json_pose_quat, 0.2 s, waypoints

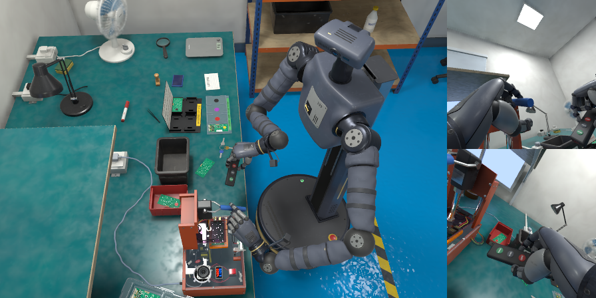R 445 17 220, 38 -4 -92, 87 -32 37, 20, tips 16 23 124, 16 69 125, 6 45 63, -10 43 56, -22 42 51. L 517 227 276, 21 -96 -18, -32 10 -94, 28, tips 15 -17 124, 15 -77 126, 7 -43 74, -10 -40 66, -22 -39 60. Base. Camera 760 838 1542, -19 -56 -81, -95 32 0
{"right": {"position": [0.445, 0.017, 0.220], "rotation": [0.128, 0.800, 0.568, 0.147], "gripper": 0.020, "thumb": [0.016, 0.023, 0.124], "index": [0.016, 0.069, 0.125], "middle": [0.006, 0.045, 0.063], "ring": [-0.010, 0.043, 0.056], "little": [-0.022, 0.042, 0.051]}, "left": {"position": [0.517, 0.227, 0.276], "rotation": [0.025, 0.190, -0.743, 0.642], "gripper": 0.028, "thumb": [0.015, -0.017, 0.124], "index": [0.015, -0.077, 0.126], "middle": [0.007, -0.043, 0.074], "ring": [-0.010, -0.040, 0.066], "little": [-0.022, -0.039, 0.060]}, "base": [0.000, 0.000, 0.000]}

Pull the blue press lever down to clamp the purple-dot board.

{"right": {"position": [0.446, 0.017, 0.219], "rotation": [0.128, 0.800, 0.568, 0.146], "gripper": 0.005, "thumb": [0.018, 0.048, 0.116], "index": [0.019, 0.044, 0.117], "ring": [-0.011, 0.044, 0.055]}, "left": {"position": [0.515, 0.238, 0.280], "rotation": [0.027, 0.195, -0.741, 0.642], "gripper": 0.026, "index": [0.014, -0.074, 0.125], "little": [-0.021, -0.040, 0.060]}}
